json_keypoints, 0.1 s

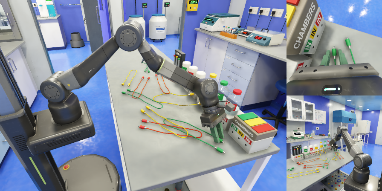R 628 -499 17, 11 -46 -88, -97 -23 0, 27. Base. Camera 125 -812 547, 37 77 -53, 90 -44 -2
{"arm": {"points": [615.1, -443.7, 123.4, 650.8, -493.2, 17.5, 605.3, -503.9, 17.4]}, "base": [0.0, 0.0, 0.000]}

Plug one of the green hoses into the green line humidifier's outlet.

{"arm": {"points": [615.3, -443.4, 121.3, 638.1, -495.9, 15.4, 618.6, -500.5, 15.3]}, "base": [0.2, -0.1, 0.000]}
